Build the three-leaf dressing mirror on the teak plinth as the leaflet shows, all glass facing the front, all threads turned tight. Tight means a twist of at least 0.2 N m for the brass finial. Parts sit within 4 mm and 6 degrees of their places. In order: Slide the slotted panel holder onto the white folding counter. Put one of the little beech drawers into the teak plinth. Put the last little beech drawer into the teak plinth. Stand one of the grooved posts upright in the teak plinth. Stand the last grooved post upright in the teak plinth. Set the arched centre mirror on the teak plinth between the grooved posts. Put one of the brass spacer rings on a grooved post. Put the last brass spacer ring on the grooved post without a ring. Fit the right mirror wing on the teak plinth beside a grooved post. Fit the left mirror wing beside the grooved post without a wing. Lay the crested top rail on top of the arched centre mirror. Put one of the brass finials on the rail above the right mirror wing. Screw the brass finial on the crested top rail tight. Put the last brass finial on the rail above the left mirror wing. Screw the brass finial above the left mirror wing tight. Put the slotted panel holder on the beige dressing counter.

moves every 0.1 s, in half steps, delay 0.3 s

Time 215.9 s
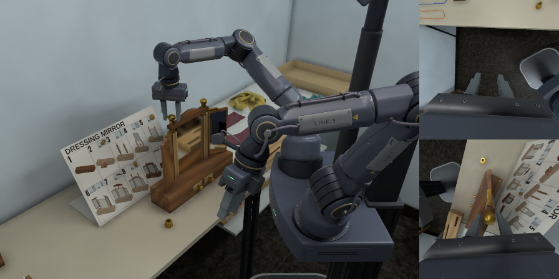C533 R465666541502600500400502508036e526616588 L508656413468594487557530576038e603587421

R502498500498384500500e494506501
R502498500498384500500e500494496
R502498500498384500500e502496498
R502500500498382500500
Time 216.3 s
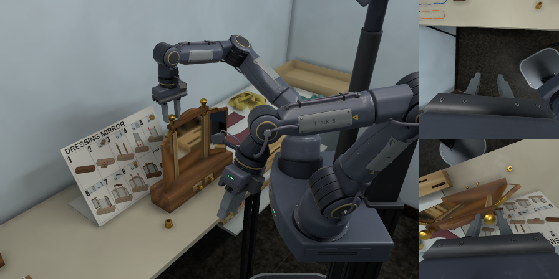C533 R465666541502600500430501429036e523622590 L508656413468594487557530576038e604587421

R502500500498388500485
R502500500498418500500
R502498500498448500500
R504498500500476500500
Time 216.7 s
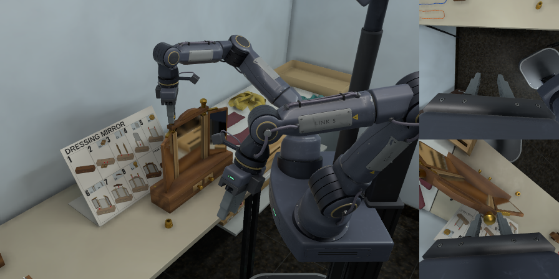C533 R465666541502600500508500400036e523621590 L508656413468594487557530576038e604587421

R504498500500492500500
hold
R502498500
hold
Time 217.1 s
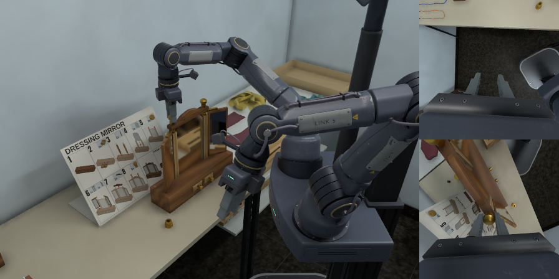C533 R465666541502600500541500409026e522623591 L508656413468594487557530576038e604587421

hold
R502498500500524500500e498502500
R502498500500552500500
R502498500502582500500
R504498500502606500500e511478491
R502498500504616502500
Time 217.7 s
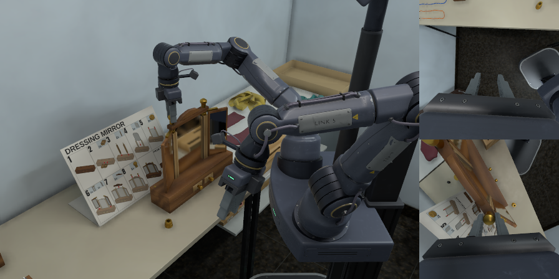C533 R465666541502600500535500406026e522624591 L508656413468594487557530576038e604587421

R502498502504616500500e511476489
R502498502504618500500
R502498502504618500500e511476489
R504498500504620500500
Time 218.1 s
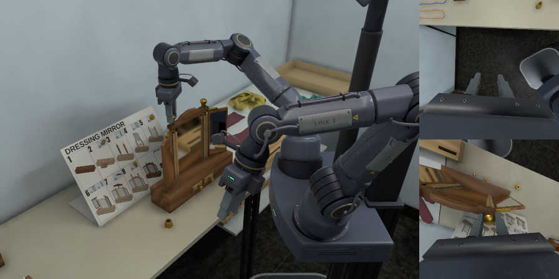C533 R465667540502600500464501407026e524619589 L508656413468594486557530576038e604587421

R504498500502618500500
R504498500502620500500e511480485
R502498500502616500500
R502498502502618500500
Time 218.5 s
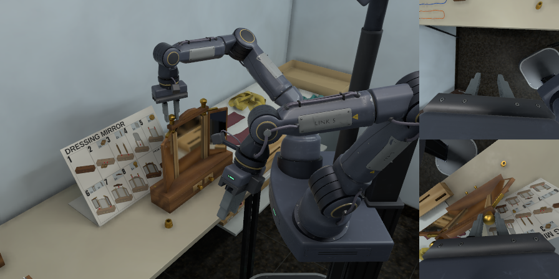C533 R465667541502600500405502468026e527614587 L508656413468594486557530576038e603587421

R502498500502620500500e509480485
R502498500504618500500
R502498500504620500500
R502498500502620500500e508484483
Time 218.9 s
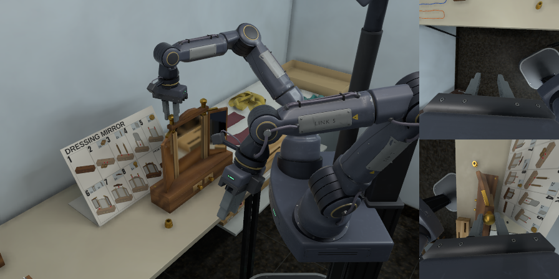C533 R465667541502600500416502554026e530609583 L508656413468594486557530576038e604587421

R502498502502620502500
R502498502504618502500
R504498500504618500500e506486483
R502498500504620500500
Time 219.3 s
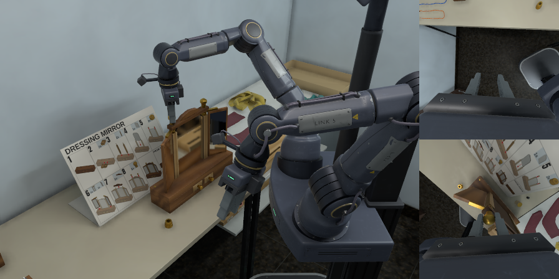C533 R465667540503600500488501599026e532605580 L508656413468594486557530576038e603587421

R502500502504622500500
R502500502504620500500
R504498500502618500500e505490486
R504498500502618500500
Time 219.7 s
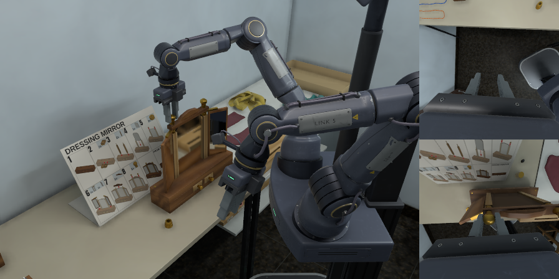C533 R465667541502600500569499572026e534601576 L508656413468594486557530576038e603587421

R504498502502618500500
R502498500502618500500
R502500500502612500510
R502498500502584500500e501496490
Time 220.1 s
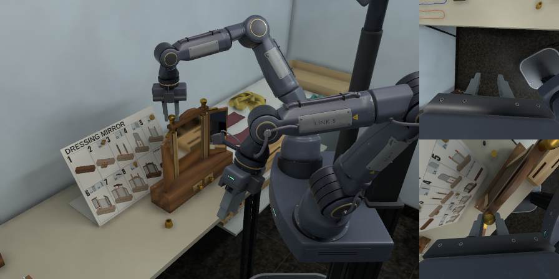C533 R465667541502600500600498492026e535598572 L508656413468594486557530576038e603587421

R502498502502552500500
R502498502502518500500
R502498500500494500500
R502500500500474500500
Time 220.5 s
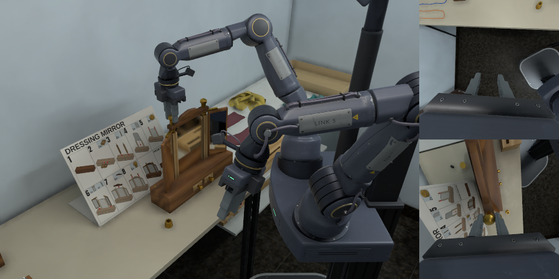C533 R465667540502600500565498424026e536596569 L508656413468594487557530576038e603587421

R502500500500458500500
R502500500498428500500
R502498500496400500500
R504498502498388500500e494512523
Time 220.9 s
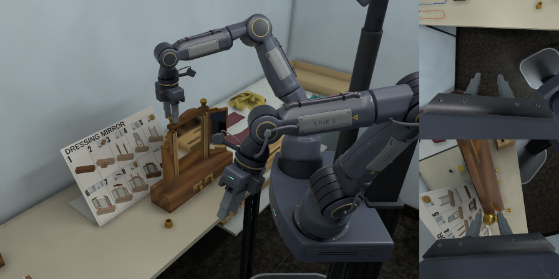C533 R465667541502600500564499423036e536596569 L508656413468594487557530576038e603587421

R502498502498384500500
R502500500498384500500
R502500500498384500500
R502498500498384500500
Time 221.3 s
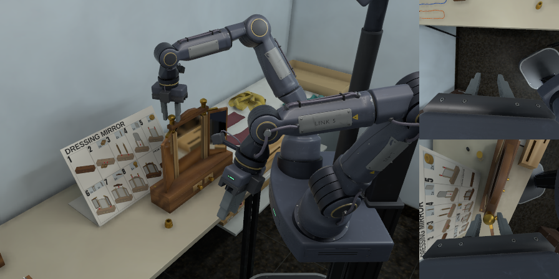C533 R465667541502600500598498479036e535598572 L508656413468594487557530576038e603587421

R502498500498386498500e490518521
R502498500498384498500
R502500502498386498500
R502498500498384500500
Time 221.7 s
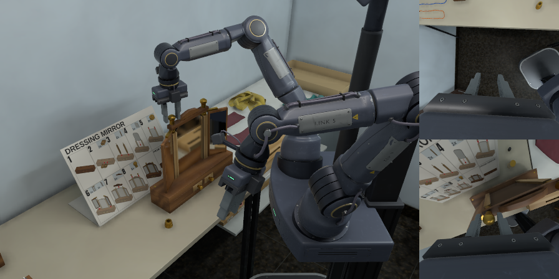C533 R465667541502600500579498561036e534600575 L508656413468594487557530576038e603587421

R504498500496386500500e492518519
R504500500498384500500
R502500502498384500500
R502498500498384500500e488522517
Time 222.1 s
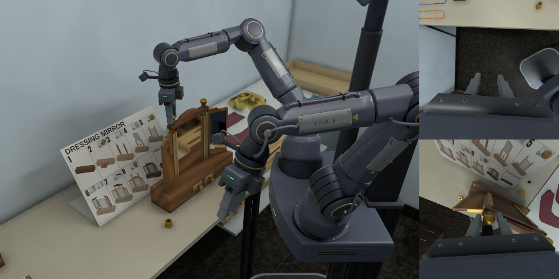C533 R465666540502600500494500600036e532605580 L508656413468594487557530576038e603587421

R502498500498384498500
R502500500498384500500
R502498500498384500500e487522515
R502498500498386500500
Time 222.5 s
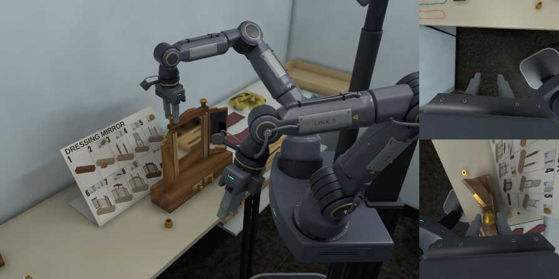C533 R465667540502600500420502560036e529609584 L508656413468594487557530576038e604587421

R502500500498386500500
R502500502498386500500e487526513
R504498500498386500500
R502498500498384500500
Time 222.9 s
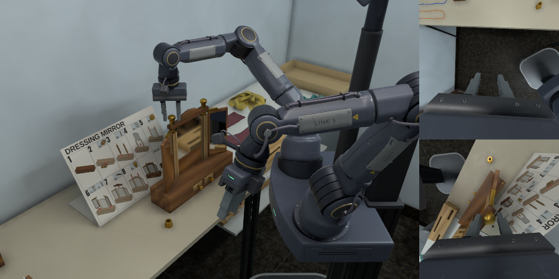C533 R465667541502600500401502488036e527613586 L508656413468594487557530576038e604587421

R502498500498386500500e485526509
R502500500498386498500
R502500502498390500485
R502498500498418500500e491520507
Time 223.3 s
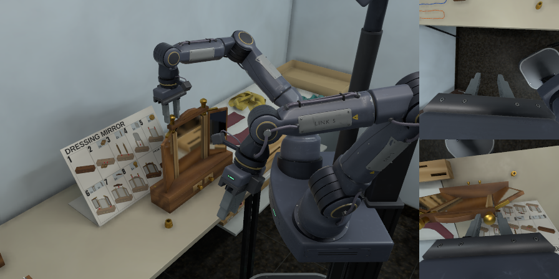C533 R465667541502600500453501412036e524619589 L508656413468594487557530576038e604587421

R504498500498448500500
R502500500500476500500
hold
hold
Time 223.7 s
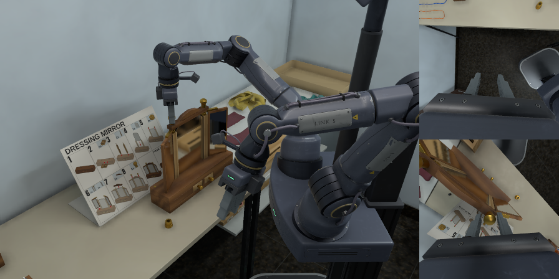C533 R465667541502600500517500401036e522623591 L508656413468594487557530576038e604587421

R502500500500500500500
R502500500500500500494
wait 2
R502500500500524500500
R502500500500550500500
R502500500502580500500e508484495
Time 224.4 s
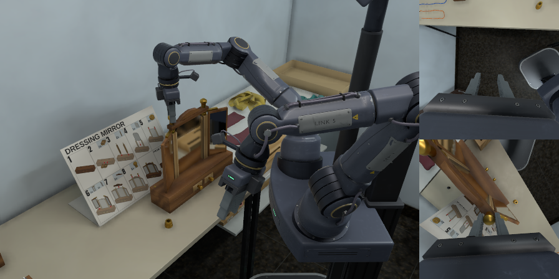C533 R465667541502600500527500404026e522623591 L508656413468594487557530576038e604587421

R502500500504602500500
R502500500504614500500e511478491
R502500502504614502500
R502500502504614500500
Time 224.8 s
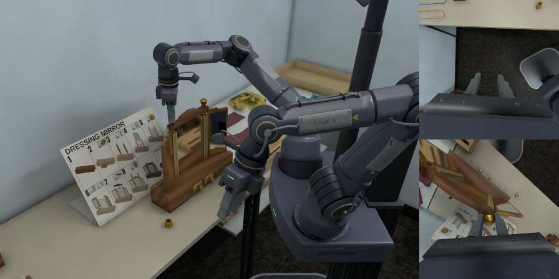C533 R465667541502600500493500400026e523621590 L508656413468594487557530576038e604587421

R504500500502616500500e509478489
R504500500502614500500
R502500502504614500500
R502498502504616500500e508480483
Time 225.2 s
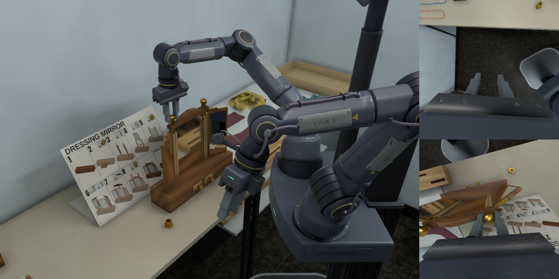C533 R465667541502600500420501440026e526615588 L508656413468594486557530576038e603587421

R502498500502614500500
R504498500502616500500
R504498500502616500500
R502498500502614500500e507484487
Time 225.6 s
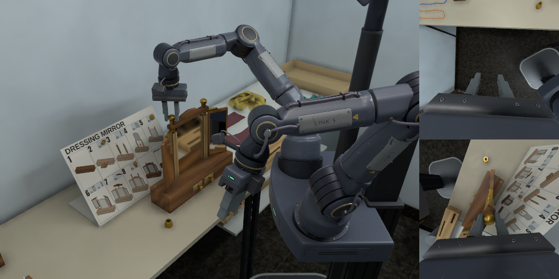C533 R465667541502600501402502520026e528611585 L508656413468594486557530576038e603587421

R502500502502614500500
R502500502502614502500
R502500500504614502500e508486483
R502498500504612500500
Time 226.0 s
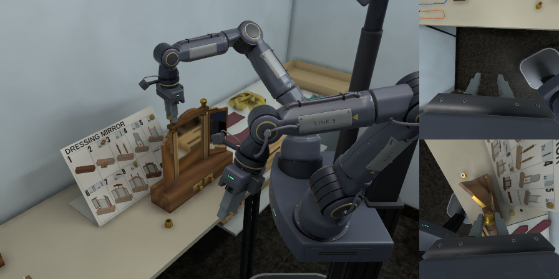C533 R465667540502600500453501588026e531606582 L508656413468594487557530576038e603587421

R502498500504616500500
R502498502504614500500
R502498500504616500500e505488486
R502498500502614500500
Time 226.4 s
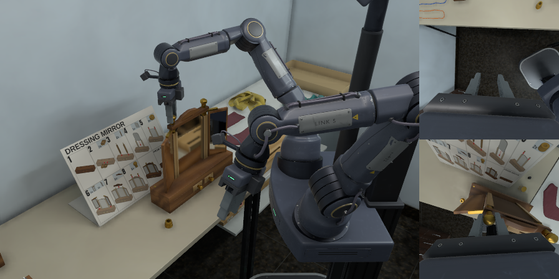C533 R465667541502600500535500594026e533603578 L508656413468594486557530576038e603587421

R502498500502616500500
R504498500504616500500
R504498500504616500500
R502498500502616500500e505492486
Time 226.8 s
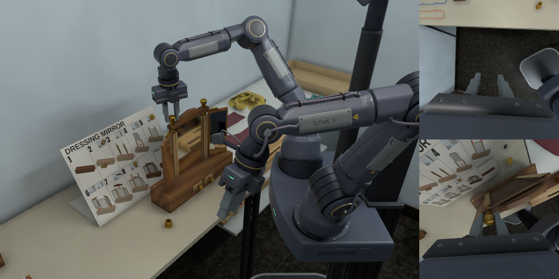C533 R465667541502600500594498535026e534600575 L508656413468594486557530576038e603587421

R502498500502610502510
R502498500502582502500
R502498500502550500500
R502500500500518500500
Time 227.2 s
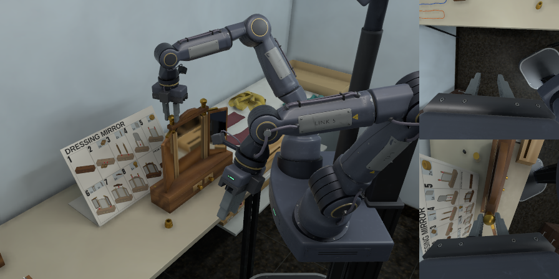C533 R465667541502600500587498451026e536597570 L508656413468594486557530576038e603587421

R502500502500494500500
R502498502500476500500
R502498502500458500500
R502500500498426500500e495510516
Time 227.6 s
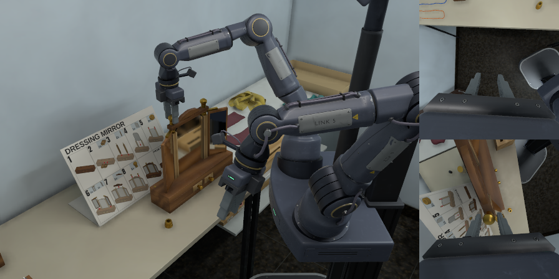C533 R465667540502600500560499420036e536596568 L508656413468594487557530576038e603587421

R502500500498398500500
R502500502498388500500
R502498500498386500500
R502498500498384498500e492514521
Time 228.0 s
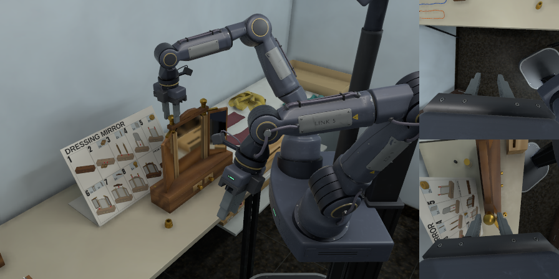C533 R465667540502600500583498445036e536597570 L508656413468594487557530576038e603587421

R502498500498386498500
R502500502498384500500
R502500500496382500500
R504498500496382498500e490520521
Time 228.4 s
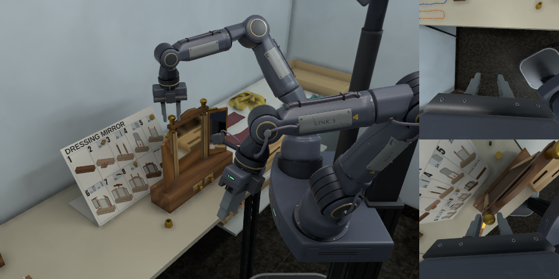C533 R465667540502600501597498525036e534599574 L508656413468594487557530576038e603587421

R502498502498386500500
R502500502498386500500
R504498500498384500500
R502498500498382500500e488522517
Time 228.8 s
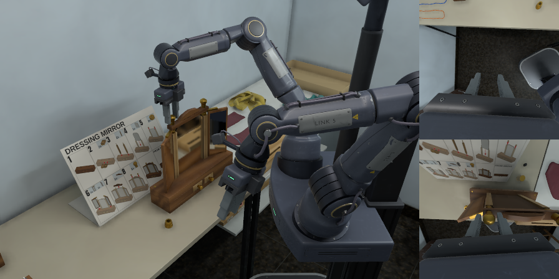C533 R465667540502600500543499590036e533603578 L508656413468594487557530576038e603587421

R502500500498384500500
R502500500498386500500
R502498500498384500500e485522515
R502498500498386500500
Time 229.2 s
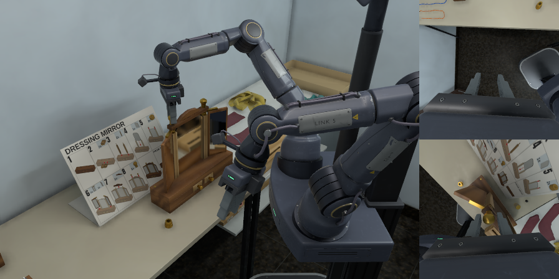C533 R465667541502600500459501591036e531606581 L508656413468594487557530576038e604587421

R502500500498384500500
R502500500498384500500e485524515
R504498500498386500500
R502498502498388500500
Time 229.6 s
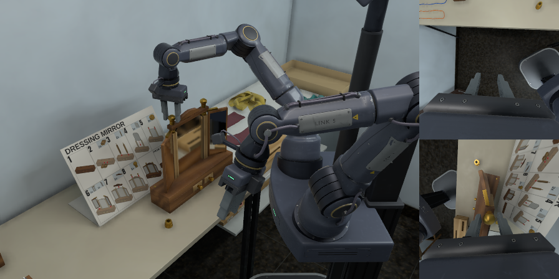C533 R465667541502600500404502528036e529611585 L508656413468594487557530576038e604587421

R502498500498384500500e485526511
R502498500498386500500
R502500500498386500500
R502500500498384500500e485528507
